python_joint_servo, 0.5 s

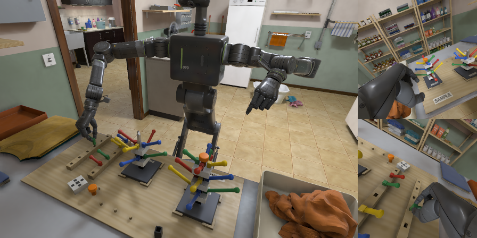R joints 82 64 -109 93 58 -31 59, 518 -341 81, 0 19 -98, 100 -9 -2, 0, tips 15 35 123, 16 57 125, 7 44 67, -9 40 59, -20 38 54. L joints 114 107 -104 136 80 -47 37, 355 331 312, 24 -34 -91, -97 1 -26, 18, tips 15 -24 124, 16 -70 125, 6 -44 74, -10 -40 66, -22 -39 60. Torso joints 375. Base. Camera 1057 340 644, -80 -34 -50, -40 92 2
right.servo_j([1.424, 1.108, -1.894, 1.624, 1.017, -0.549, 1.021])
right.gripper.move(0.000)
right.move_thumb(0.015, 0.035, 0.123)
right.move_index(0.016, 0.057, 0.125)
right.move_middle(0.007, 0.044, 0.067)
right.move_ring(-0.009, 0.040, 0.059)
right.move_little(-0.020, 0.038, 0.054)
left.servo_j([1.986, 1.872, -1.818, 2.371, 1.397, -0.812, 0.648])
left.gripper.move(0.018)
left.move_thumb(0.015, -0.024, 0.124)
left.move_index(0.016, -0.070, 0.125)
left.move_middle(0.006, -0.044, 0.074)
left.move_ring(-0.010, -0.040, 0.066)
left.move_little(-0.022, -0.039, 0.060)
torso.move(0.375)
base.move(0.000, 0.000, 0.000)

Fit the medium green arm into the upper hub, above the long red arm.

right.servo_j([1.493, 0.995, -1.796, 1.907, 0.766, -1.125, 1.702])
right.move_thumb(0.020, 0.070, 0.105)
right.move_index(0.024, 0.021, 0.103)
right.move_middle(0.006, 0.044, 0.067)
right.move_ring(-0.010, 0.040, 0.059)
right.move_little(-0.020, 0.039, 0.054)
left.servo_j([1.986, 1.872, -1.817, 2.370, 1.398, -0.812, 0.647])
left.move_index(0.015, -0.070, 0.125)
left.move_ring(-0.010, -0.041, 0.066)
left.move_little(-0.021, -0.039, 0.059)
